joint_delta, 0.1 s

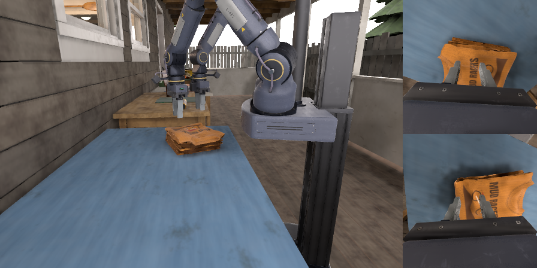R joints -27 39 -6 116 -26 36 6, 379 -73 157, 0 0 -100, -62 78 0, 40. L joints -16 41 1 107 -30 42 -101, 434 96 157, 0 0 -100, 62 -78 0, 40. Torso joints 582. Base. Camera 115 1050 363, 22 -93 -28, -98 -22 -2

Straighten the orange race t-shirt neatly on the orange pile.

R500500500500500500500500 L499517494503493480509492 B500500500
